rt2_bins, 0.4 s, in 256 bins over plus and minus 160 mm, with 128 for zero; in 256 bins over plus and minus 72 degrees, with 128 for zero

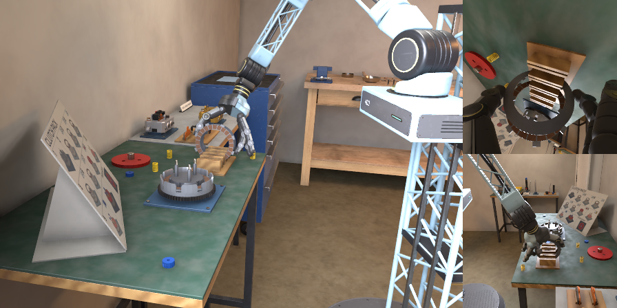R 600 -306 932, 42 37 -83, -90 23 -36, 131, tips 0 -79 176, 30 122 160, 0 75 178, -30 124 157. Base. Camera 664 1191 1353, -7 -95 -30, -100 6 3

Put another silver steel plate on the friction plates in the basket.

0 128 128 131 128 128 128 67 128 139 129 128 118 136 128 113 129 128 120 134 128 128 128
